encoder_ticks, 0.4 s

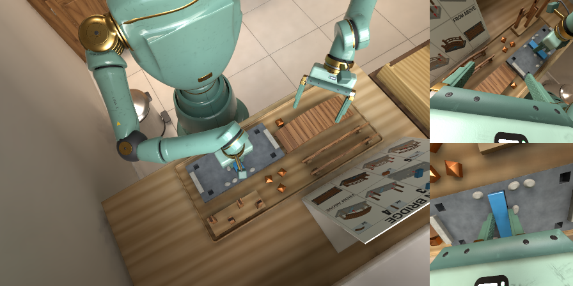R joints 72 18 -72 93 103 -122 -72, 493 -52 46, 6 0 -100, 5 -100 1, 29. L joints 85 64 -67 118 -113 75 -20, 513 205 214, 39 -48 -79, -78 -62 -1, 110. Torso joints 291. Base. Camera 715 -136 923, -34 6 -94, 45 89 -11
2869,2247,1229,3103,3224,658,1225,29,3011,2774,1285,3386,763,2901,1816,110,291,0,0,2048

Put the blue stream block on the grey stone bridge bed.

2898,2261,1235,3145,3221,653,1248,40,3011,2775,1285,3385,764,2900,1815,110,291,0,0,2048
